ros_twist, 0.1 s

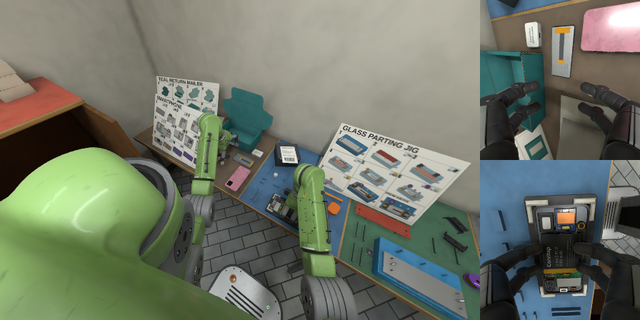R 456 12 17, -1 -1 -100, -100 1 1, 43, tips 18 -31 135, 18 27 132, -18 33 136, -18 -36 136. L 555 403 98, 43 0 -90, -90 0 -43, 59, tips 18 37 138, 18 -37 138, -18 -38 138, -18 38 138. Base. Camera 98 44 695, 54 35 -76, 54 -84 0

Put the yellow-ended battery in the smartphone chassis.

right_twist: {linear: {x: -0.016, y: 0.003, z: -0.002}, angular: {x: 0.00, y: 0.00, z: 0.00}}
right_gripper: {position: 0.039}
right_thumb: {thumb_x: 0.000, thumb_y: 0.017, thumb_z: -0.021}
right_index: {index_x: 0.000, index_y: -0.011, index_z: -0.011}
right_middle: {middle_x: 0.000, middle_y: 0.000, middle_z: 0.000}
right_ring: {ring_x: 0.000, ring_y: 0.019, ring_z: -0.001}
left_twist: {linear: {x: 0.000, y: 0.000, z: 0.000}, angular: {x: 0.00, y: 0.00, z: 0.00}}
left_gripper: {position: 0.059}
left_thumb: {thumb_x: 0.000, thumb_y: 0.000, thumb_z: 0.000}
left_index: {index_x: 0.000, index_y: 0.000, index_z: 0.000}
left_middle: {middle_x: 0.000, middle_y: 0.000, middle_z: 0.000}
left_ring: {ring_x: 0.000, ring_y: 0.000, ring_z: 0.000}
cmd_vel: {linear: {x: 0.000, y: 0.000}, angular: {z: 0.00}}
